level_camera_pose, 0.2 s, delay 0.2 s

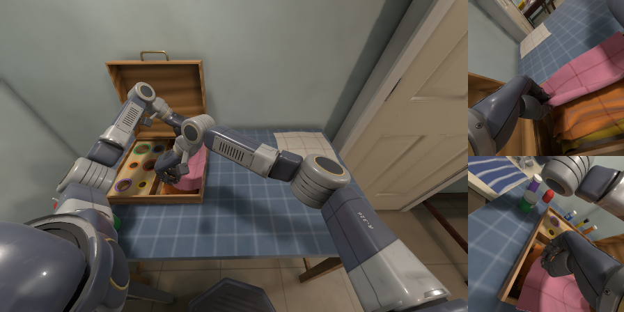R -201 461 326, 0 100 0, -100 0 2, 0, tips 15 45 121, 20 59 124, 4 58 124, -13 56 122, -28 57 109. L -193 465 525, 0 100 0, -99 0 -10, 0, tips 15 -39 125, 22 -52 126, 4 -49 125, -12 -47 122, -28 -49 109. Base. Head 14 46. Camera 533, 0 72 69, 100 0 0
R450615332500600500400500502000t500500500i500500500m500500500r500500500l500500500 L452616381500600500401500490000t500500500i500500500m500500500r500500500l500500500 B500500500 E500500

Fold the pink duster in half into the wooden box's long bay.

R444619331500600500400500502000t501504499i500495499m500499499l500501500 L447620381500600500401500490000t501483494i498511496m501504498
